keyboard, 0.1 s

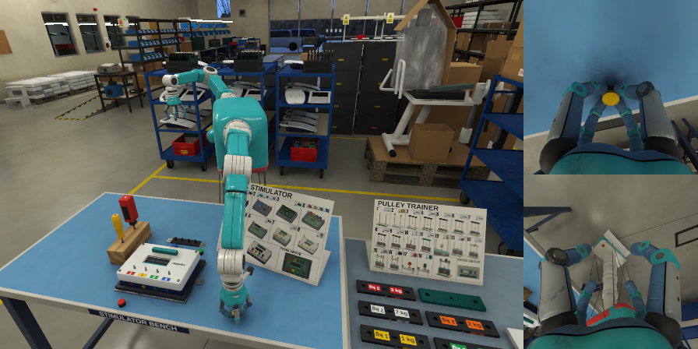R -536 478 1739, 1 100 0, 99 -1 15, 72, tips 0 -43 123, 43 0 123, 0 43 123, -43 0 123. L -100 793 604, -1 100 0, 97 1 22, 17, tips 0 15 121, 15 0 121, 0 -15 121, -15 0 121. Base. Camera 800, -1 45 89, 100 2 0

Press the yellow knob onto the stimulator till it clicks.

R> x1 L> x16 index 1 0 2 middle 0 -1 2 ring 0 0 2
